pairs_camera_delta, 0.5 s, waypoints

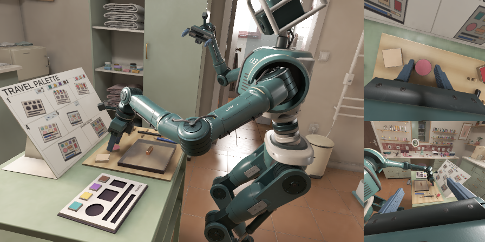R 62 -393 1134, -38 53 -76, -89 -44 13, 110. L -257 88 892, -41 82 39, 16 -35 92, 52. Base. Camera 460, 8 -93 -37

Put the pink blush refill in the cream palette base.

R: position x=+0 y=+0 z=+0 | L: position x=+0 y=+2 z=+0
